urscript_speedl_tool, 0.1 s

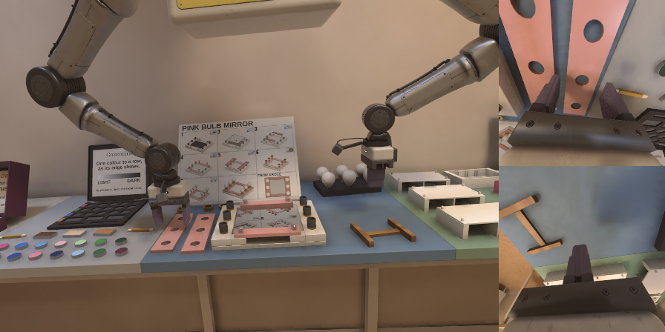R 322 263 775, -1 100 0, 6 0 100, 0. L -237 321 763, 0 100 0, -100 0 5, 67. Base. Camera 361, -2 24 97, 100 8 0

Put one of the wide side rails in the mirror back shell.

speedl(in_tool([0.000, 0.000, 0.000, 0.00, 0.00, 0.00]), a=5) # right
rq_move(255) # right
speedl(in_tool([0.001, 0.001, 0.077, 0.01, -0.02, -0.01]), a=5) # left
rq_move(74) # left
set_base([0.000, 0.000, 0.00])
